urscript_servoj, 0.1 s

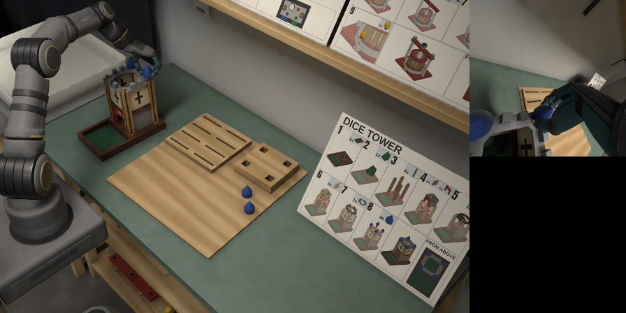R joints -41 40 -12 67 -31 69 91, 555 208 216, 1 0 -100, 67 -74 1, 21, tips 14 22 104, 20 56 106, 5 55 105. Torso joints 578. Base. Camera -201 -939 1119, 51 53 -68, 71 -70 0
servoj([-0.7231, 0.6925, -0.2139, 1.1776, -0.5430, 1.2121, 1.5802])
rq_move(187)
set_thumb([0.014, 0.022, 0.104])
set_index([0.020, 0.056, 0.106])
set_middle([0.005, 0.055, 0.105])
set_torso([0.578])
set_base([0.000, 0.000, 0.0000])

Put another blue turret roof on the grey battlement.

servoj([-0.7257, 0.6981, -0.2162, 1.1942, -0.5467, 1.1936, 1.5934])
rq_move(233)
set_thumb([0.015, 0.038, 0.100])
set_index([0.019, 0.046, 0.103])
set_middle([0.005, 0.048, 0.102])
set_base([0.000, 0.000, 0.0001])
